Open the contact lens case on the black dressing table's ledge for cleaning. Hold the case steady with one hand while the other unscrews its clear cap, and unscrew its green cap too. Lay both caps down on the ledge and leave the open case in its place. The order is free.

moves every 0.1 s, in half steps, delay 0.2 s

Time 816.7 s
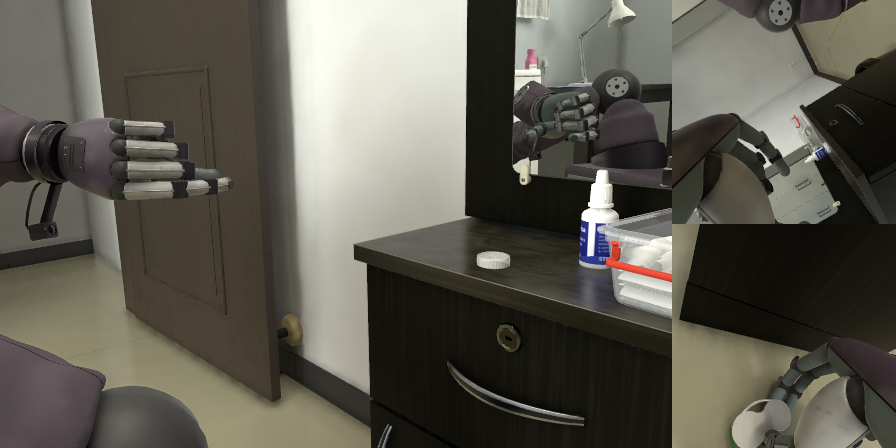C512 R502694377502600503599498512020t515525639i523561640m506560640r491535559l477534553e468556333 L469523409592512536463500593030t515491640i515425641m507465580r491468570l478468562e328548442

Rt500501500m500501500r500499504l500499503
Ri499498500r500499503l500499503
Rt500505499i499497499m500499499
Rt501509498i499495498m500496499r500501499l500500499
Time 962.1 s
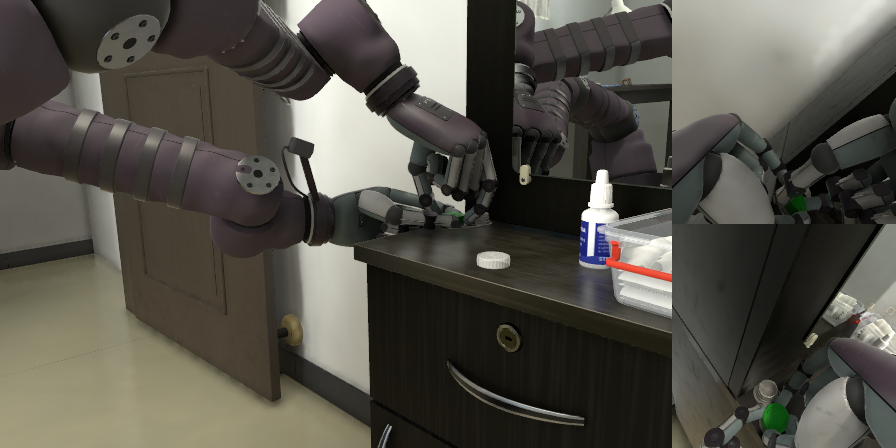C512 R535538431508598519590501457010t514525639i515562639m507537565r491536558l477536552e465484346 L535540433593512466466500406013t516482640i516445638m507463566r491464557l477464552e392507400

Rt502528491i503471488 L494496497t500501500i500499500
R501500499t502524492i503474490 Lt500503500i500497500
Rt502523493i504477491 L494496495t500505500i500495500m500500501r500500501
Rt502521494i504479493 L494496495i500490501m500501506r500502506l501502504
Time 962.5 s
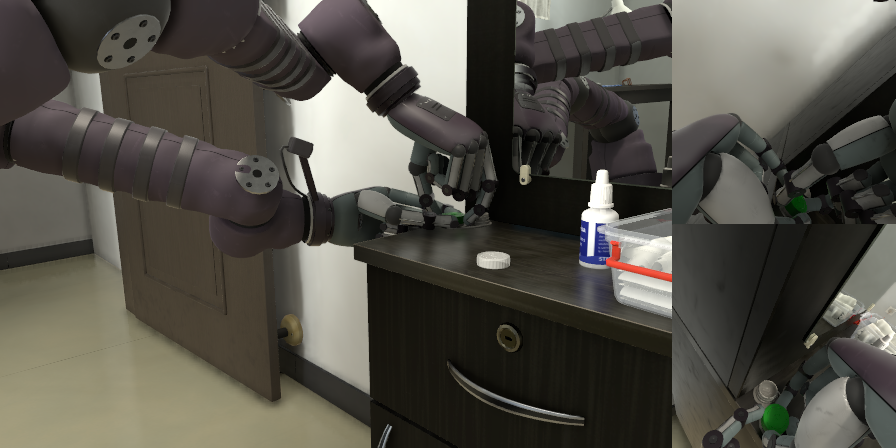C512 R535538431508598519590500457011t513524639i513561639m507537565r491536558l477536552e465484346 L535540433593512466466500406016t516484640i515443639m507463566r491464557l477464552e392506400

Rt502520495i502481494 L494496495t500500499i500490501m500501507r500504508l501502505
Ri501482494 L496496496t500497499i500495501m500501507r500504508l500502505
Rt502520495 Lt500497500m500501507r500502506l500501506
Rt503519495i502483494 Lt500498501m500501506r500500504l500502505
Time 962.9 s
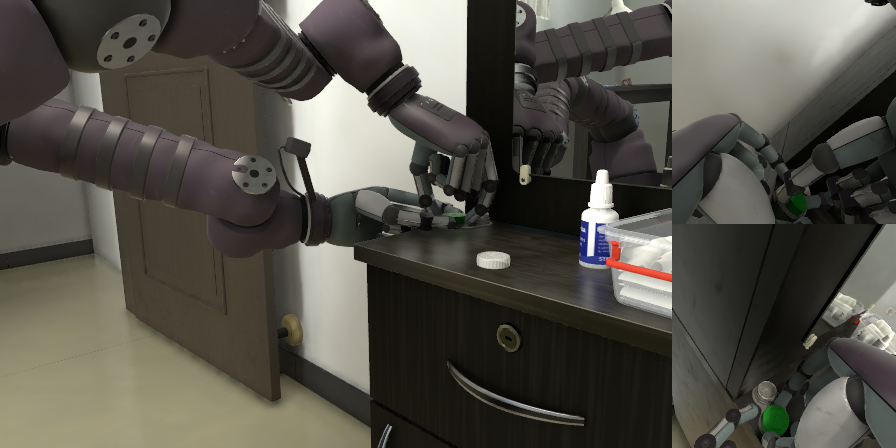C512 R535538431509598519590500457012t513523639i515561640m507537565r491536558l477536552e465484345 L534539432593512466465500406024t516487639i515432640m507464572r491467564l478466556e391505401

L497498497m500500505r500500503
Ri502484494 Ll500501502
Lm500500501
hold
hold
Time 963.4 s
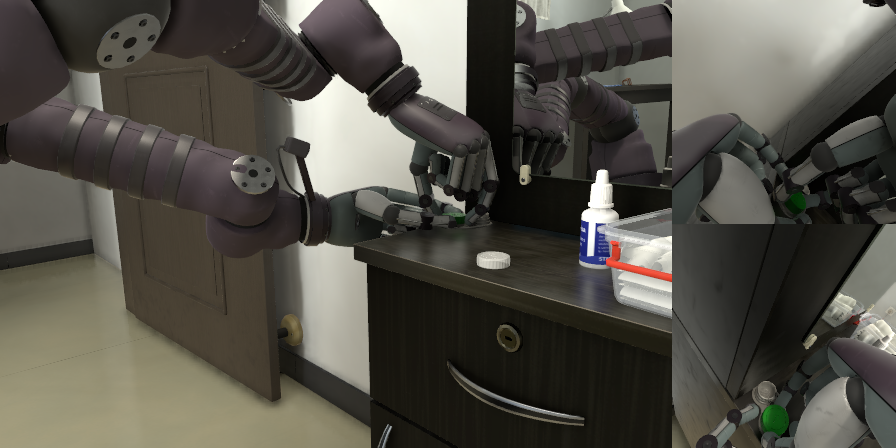C512 R535538431509598519590500457012t514522639i515561640m507537565r491536558l477536552e465484345 L534539432593512466465500406020t516484640i515433640m507465580r491468570l477468562e391505401

L499498499500506500500t500496499i500501500
L500498500500510500500t500491498i501507498m500500498r500499498l500500498
L499498501499516501500t500495499i500502500m500500499r500499500l501500500
L500498503500518500500t499502500i499499501m500500501r500500501
L500498503500520500500l500500501
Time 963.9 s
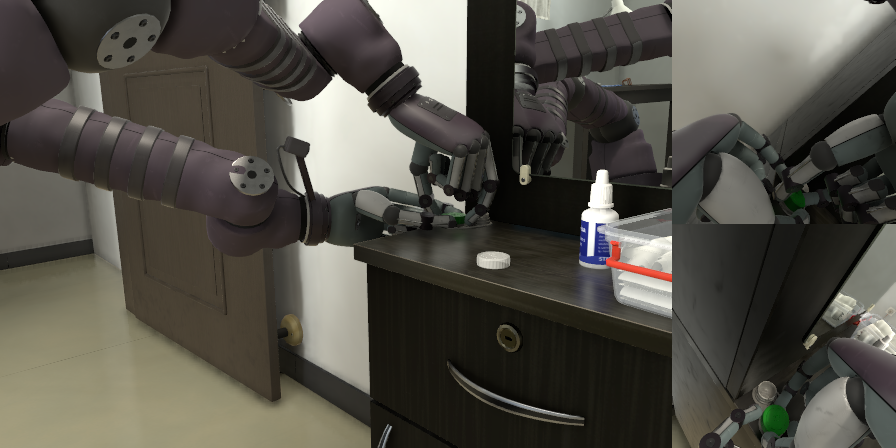C512 R535538431509598519590500457012t514522639i515561640m507537565r491536558l477536552e465484345 L534540432592512462461500408013t516479639i516436639m507465578r491467569l478468561e390506403

L499496504500520500500m500500501
Rt504518496i502484495 L497494506500518500500
L497494506500514500500
hold
